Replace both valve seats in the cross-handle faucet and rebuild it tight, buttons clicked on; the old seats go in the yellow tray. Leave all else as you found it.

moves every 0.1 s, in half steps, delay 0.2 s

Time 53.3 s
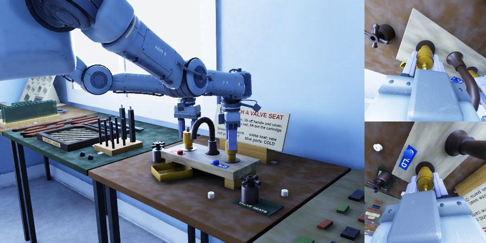C513 R539592546500600500504500600041e499525472 L502593583500600500589500454041e427530536

R500430500500536500500 L500436500500510500500
R499444492504534498500 L497446499500510500500
R500458485508532494500 L492456501503508497500
R498480475514530492500 L483472501505508491500
R499498466519526490500 L473488498507508486500
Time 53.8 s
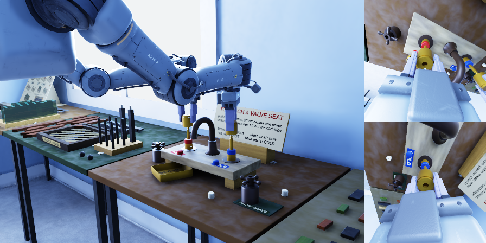C513 R539576544502600504536496593041e491531473 L501576584502600501584499446041e424532538

R496518460514526492500 L469506498509508485500
R496534460504530500500 L469522498510508487500
R497546467497532508500 L469540498505508496500
R496552471489532511500 L464558496496512510500
R494554476488532512500 L464566496492512517500
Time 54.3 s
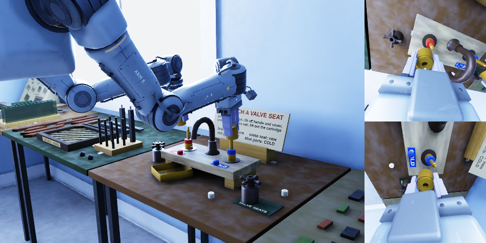C513 R538582534507599510560487579041e483543465 L493580583512599507579495439041e412544534

R497556477491532508500 L466566497491512515500
R497554477492530508500 L472560495494510511500
R497548482495526504500 L479550496497508508500
R498540490496522502500 L487538499499508503500
R498532496498518501500 L494530500498506501500
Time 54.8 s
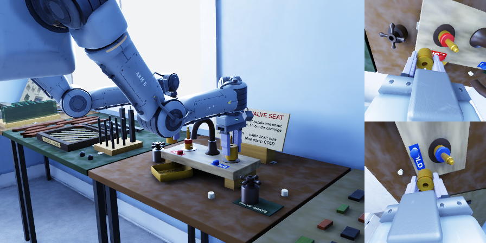C513 R537595529501600501579499561041e485545461 L485596582501600501573500432041e410546533

R501524497500514500500 L497524499
R502516499502508499500 L500516500500502500500
R500508500500504500500 L500510500
hold
hold
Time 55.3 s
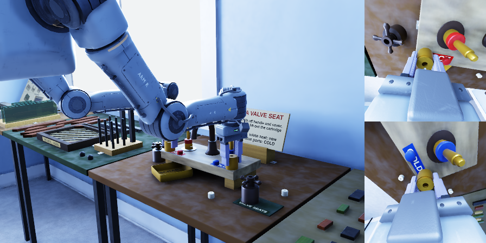C513 R537603527500600500587500550041e486546457 L483603582500600500570500429041e409547532

R500502500500500500500
R500500500 L500500500
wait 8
R500500500500500500513 L500500500500500500513
hold
hold
hold
hold
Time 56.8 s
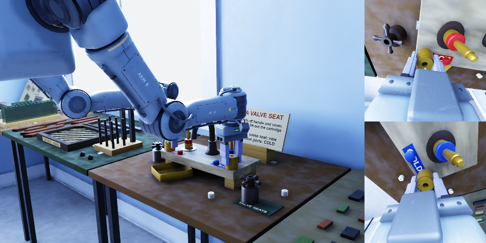C513 R537603527500600500587500550041e486546457 L483603582500600500570500429041e409547532

hold
R500496500500504500500 L500494500
R500488500500514500500 L500480500
R498480501500524500500 L501468502
R499472503500532500500 L503464501
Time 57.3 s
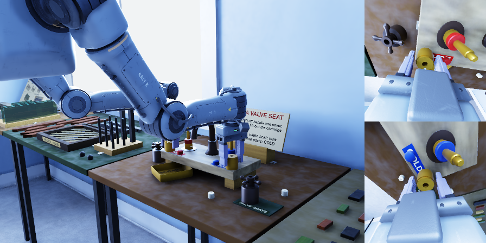C513 R537602527500600500588500547054e485547457 L483602582500600500570500429054e409547532

R500470504500536500495 L504466500502500499488
R502472506502536499500 L509472496501500497500
R503478512504536498488 L517480495501500497500
R502486521504536498500 L528488495502500495500
R504490529504536498500 L538492497
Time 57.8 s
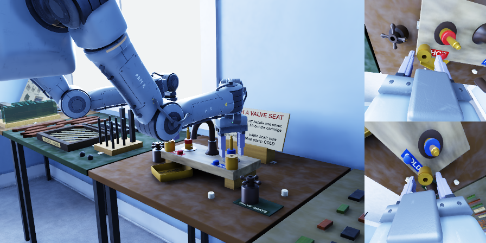C513 R537595529501600501598499518043e483547459 L485593582501600501570499429054e410546533

R505496533504536498500 L543496499
R506498534504536498500 L547498504
R505500533501536502500 L543502508499500503500
R503502533497536503500 L534504509498500505500
R503502533495536504500 L526508511498500505500
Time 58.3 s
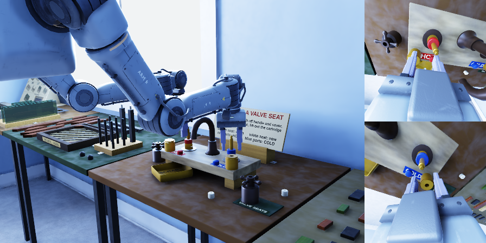C513 R538593536503600503599498486042e485544461 L495592581503600502570499429042e417541534

R502504532497536503500 L521514508
R502510525498536501500 L513522505
R501516519498534501500 L505528502
R500520511500532500500 L503528501
R500522506502530499500 L500526500
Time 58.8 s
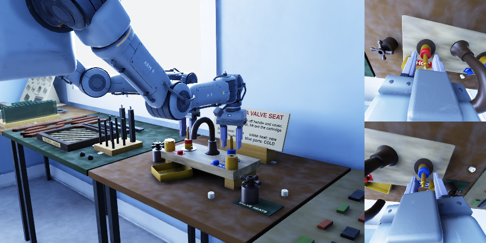C513 R539595545500600500587500450042e490535470 L502596583500600500570500429042e426530536

R499524503500526500500 L500520500
R501518502500520500500 L500514500
R501512502500514500500
R500510500500508500500
R499506498500504500500
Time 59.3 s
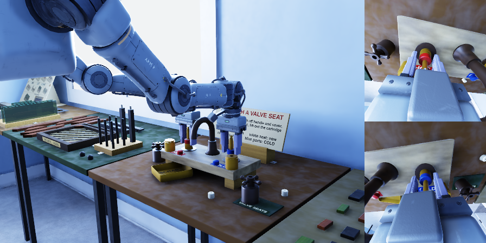C513 R539600546500600500572500431042e490534471 L502601584500600500570500429042e427529537

hold
R500500500
R500500500500500500477 L500500500500500500477
hold
hold
hold
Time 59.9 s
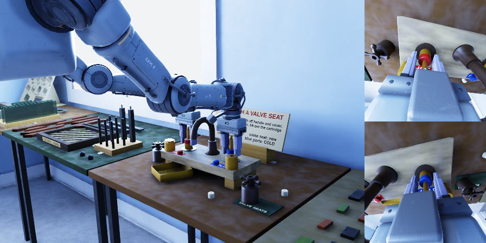C513 R539601546500600500570500429042e489534471 L502601584500600500570500429042e427529537

hold
hold
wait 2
R500482500 L498484501
R504466498 L497468503
R513466495 L494466511
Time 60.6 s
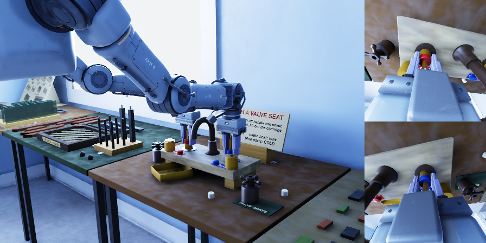C513 R539601546500600500570500429030e489534471 L502601583500600500570500429030e427530536

R521476489 L490476522
R534492483 L484492533
R543508478 L477506544
R543522478 L479522542
R533532481 L484532533
